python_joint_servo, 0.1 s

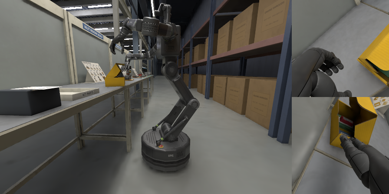R joints 45 69 -54 102 103 -61 -51, 401 -287 937, -3 1 -100, 31 95 1, 30, tips 56 104 74, 27 143 97, 4 153 102, -18 145 98, -40 121 88. L joints 72 58 -58 126 64 -84 49, 428 193 1101, -1 -3 -100, -97 24 0, 48, tips 15 -16 124, 21 -78 125, 4 -78 125, -12 -78 121, -28 -80 109. Torso joints 366. Base. Camera 272 1312 938, -5 -98 -18, -100 6 -2
right.servo_j([0.782, 1.196, -0.949, 1.779, 1.797, -1.062, -0.891])
right.gripper.move(0.030)
right.move_thumb(0.056, 0.104, 0.074)
right.move_index(0.027, 0.143, 0.097)
right.move_middle(0.004, 0.153, 0.102)
right.move_ring(-0.018, 0.145, 0.098)
right.move_little(-0.040, 0.121, 0.088)
left.servo_j([1.248, 1.006, -1.006, 2.194, 1.120, -1.459, 0.854])
left.gripper.move(0.048)
left.move_thumb(0.015, -0.016, 0.124)
left.move_index(0.021, -0.078, 0.125)
left.move_middle(0.004, -0.078, 0.125)
left.move_ring(-0.012, -0.078, 0.121)
left.move_little(-0.028, -0.080, 0.109)
torso.move(0.366)
base.move(0.000, 0.000, 0.000)

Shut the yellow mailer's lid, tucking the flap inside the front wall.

right.servo_j([0.778, 1.184, -0.970, 1.804, 1.763, -1.037, -0.901])
right.move_middle(0.004, 0.154, 0.102)
right.move_little(-0.040, 0.123, 0.085)
left.servo_j([1.271, 0.873, -1.055, 2.199, 1.000, -1.538, 0.959])
left.move_ring(-0.012, -0.079, 0.121)
